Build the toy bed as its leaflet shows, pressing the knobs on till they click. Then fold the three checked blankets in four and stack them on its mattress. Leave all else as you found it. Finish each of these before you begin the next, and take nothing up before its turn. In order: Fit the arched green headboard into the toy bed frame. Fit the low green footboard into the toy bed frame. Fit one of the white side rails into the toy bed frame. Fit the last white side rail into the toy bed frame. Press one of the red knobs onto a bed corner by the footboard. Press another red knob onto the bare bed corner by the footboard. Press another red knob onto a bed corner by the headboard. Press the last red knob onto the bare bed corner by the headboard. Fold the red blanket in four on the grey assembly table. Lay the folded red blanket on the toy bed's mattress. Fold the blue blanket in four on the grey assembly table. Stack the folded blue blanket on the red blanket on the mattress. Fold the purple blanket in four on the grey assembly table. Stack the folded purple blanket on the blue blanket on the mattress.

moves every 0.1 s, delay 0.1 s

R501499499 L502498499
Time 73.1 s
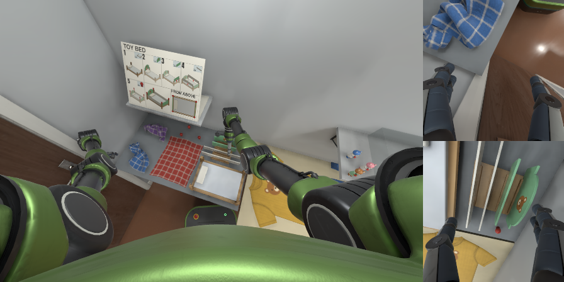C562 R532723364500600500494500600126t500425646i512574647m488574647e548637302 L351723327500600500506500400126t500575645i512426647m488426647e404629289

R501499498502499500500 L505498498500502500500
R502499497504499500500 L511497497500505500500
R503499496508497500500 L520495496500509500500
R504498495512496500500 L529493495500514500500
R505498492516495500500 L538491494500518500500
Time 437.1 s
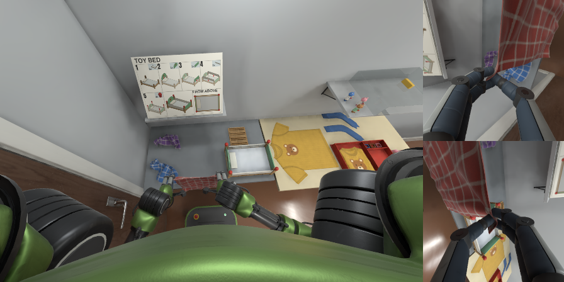C562 R509680300492566575499425566000t500494646i512504647m488505648e589643231 L450680296496566575504575435000t500503646i512493648m488498646e420628185

hold
hold
hold
hold
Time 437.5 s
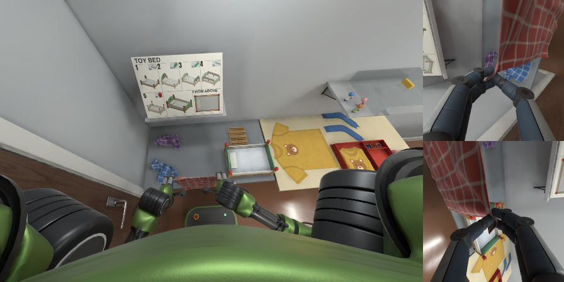C562 R509680300492566575499425566000t500494646i512504647m488505648e589643231 L450680296496566575504575435000t500503646i512493648m488498646e420628185

hold
hold
hold
hold
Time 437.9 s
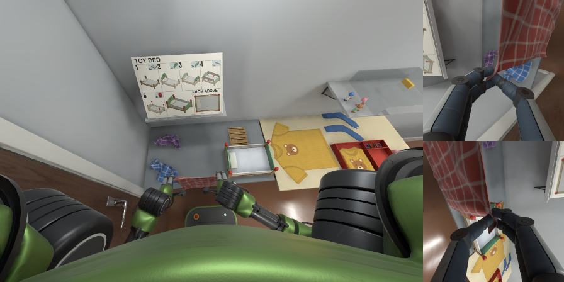C562 R509680300492566575499425566000t500494646i512504647m488505648e589643231 L450680296496566575504575435000t500503646i512493648m488498646e420628185

hold
hold
hold
hold
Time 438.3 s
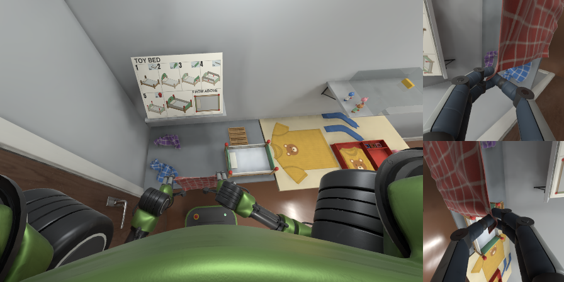C562 R509680300492566575499425566000t500494646i512504647m488505648e589643231 L450680296496566575504575435000t500503646i512493648m488498646e420628185

hold
hold
hold
hold
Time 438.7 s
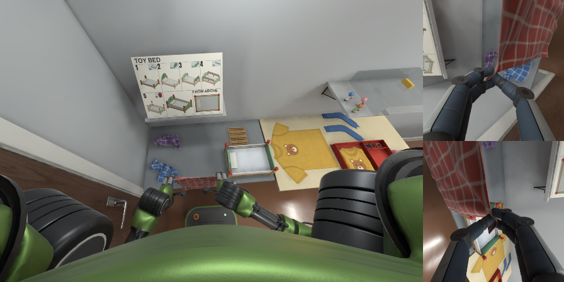C562 R509680300492566575499425566000t500494646i512504647m488505648e589643231 L450680296496566575504575435000t500503646i512493648m488498646e420628185

hold
hold
hold
R500502497 L500502497
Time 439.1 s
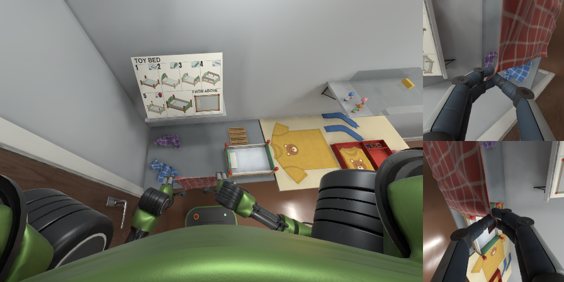C562 R509680300492566575499425566000t500494646i512504647m488505648e589643231 L450680296496566575504575435000t500503646i512493648m488498646e420628185

R500504493 L501504493
R501508488499500500500 L501508488499500500500
R501512486 L501512485
R501518487498500500500 L501518487498500500500
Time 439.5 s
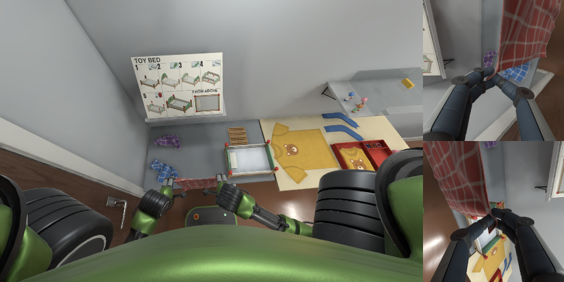C562 R509681298492566575499425566000t500494646i512504647m488505648e590642232 L451681293496566575504575434000t500503646i512493648m488498646e417627185

R501523491498500500500 L500523491498500500500
R500524500498500500500 L500524501498500500500
R500522509498500500500 L500522509498500500500
R499515519 L500514519
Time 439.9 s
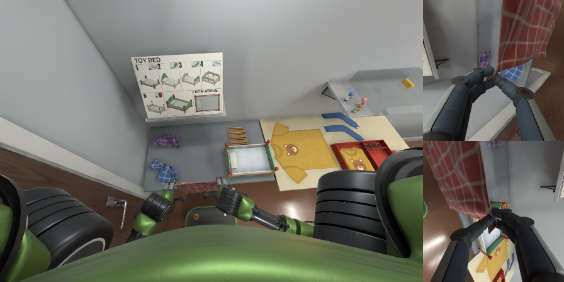C562 R509688296492567574499426567000t500494646i512504647m488505648e593641233 L451688291495567574504574433000t500503646i512493648m488498646e414626185

R499508525 L499507525
R499502529 L498502529
R498500531 L498500531
R498501531 L498501531
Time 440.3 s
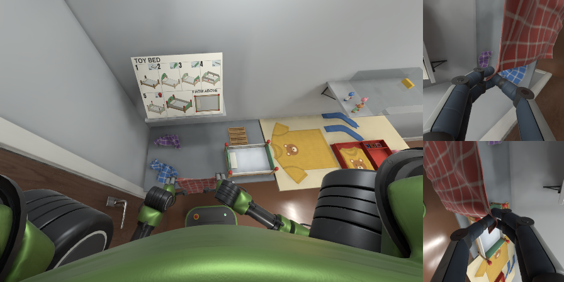C562 R509690303492568573499427568000t500494646i512504647m488505648e587643229 L450691298495568573504573432000t500503646i512493648m488498646e423631188

R498502531 L498502531
R498504531 L498504531
R498505531501500500500 L498506531501500500500
R499506530 L498507530
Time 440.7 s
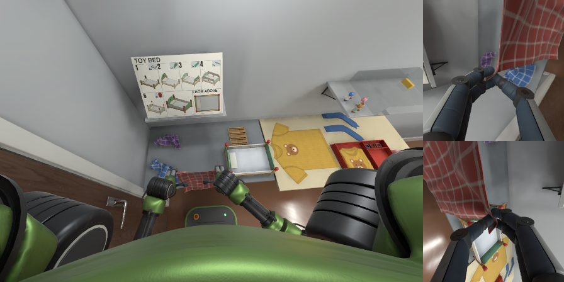C562 R508691313492568573499427568000t500494646i512504647m488505648e579645228 L450691308495568573504573432000t500503646i512493648m488498646e431637194

R499507530 L498507530
R499507530501500500500 L498507530501500500500
R498508530 L498508530
R498509529 L498509529
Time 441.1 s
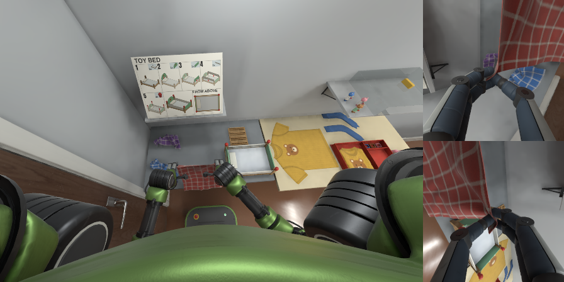C562 R508693322492567573499426568000t500494646i512504647m488505648e572648230 L449694317496567574504574433000t500503646i512493648m488498646e436642202

R498512528 L498511528
R499513527 L499513527
R499514527 L499514527
R499514526 L499515527
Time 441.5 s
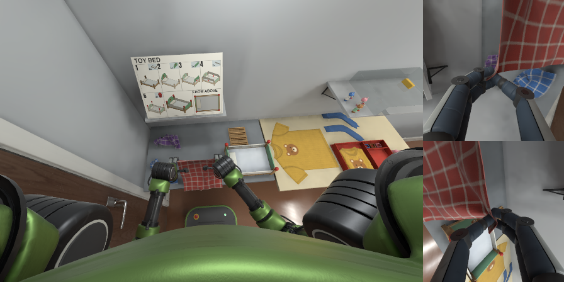C562 R507697331492567574499426567000t500494646i512504647m488505648e566649234 L449697326496567574504574433000t500503646i512493648m488498646e439645210

R498515526 L498515526
R498517525 L498516525
R498518524 L499518523
R499521521 L499521520
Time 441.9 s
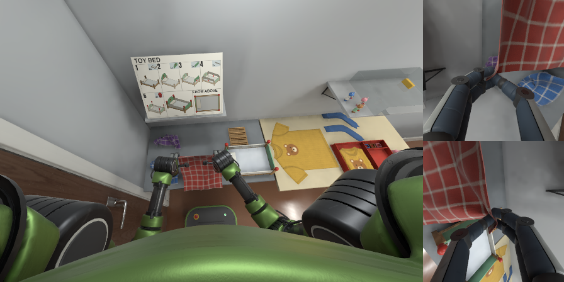C562 R506702339492567574499426567000t500494646i512504647m488505648e561651238 L448702334496567574504574433000t500503646i512493648m488498646e440648218

R499523517 L499523518
R500525515 L499525515
R500526513 L499526514
R500527513 L500527513
